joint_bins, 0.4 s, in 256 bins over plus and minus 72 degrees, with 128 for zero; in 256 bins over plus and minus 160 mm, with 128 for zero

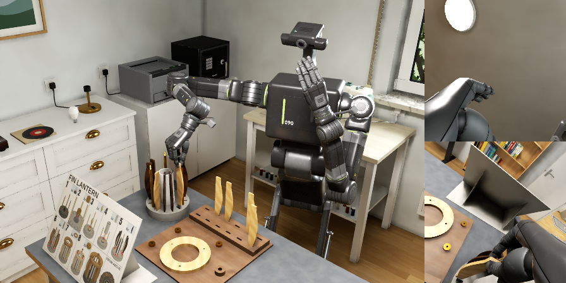R joints 116 82 -113 129 57 -78 76, 403 -379 1091, 4 -1 -100, 90 -43 4, 0, tips 15 38 125, 16 54 126, 7 45 63, -10 43 56, -22 41 51. L joints 29 -2 -18 136 -60 25 -168, 221 38 1453, -58 -62 53, -64 -4 -76, 96, tips 15 12 123, 21 -106 124, 4 -106 125, -13 -107 122, -28 -104 102. Torso joints 381. Base. Camera 1668 295 1885, -83 -35 -44, -39 92 0

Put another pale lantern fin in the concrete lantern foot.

125 131 126 128 124 132 128 0 129 128 128 128 128 128 128 128 128 128 128 128 128 128 128 128 128 128 128 128 128 128 255 128 128 128 128 128 128 128 128 128 128 128 128 128 128 128 128 128 128 128
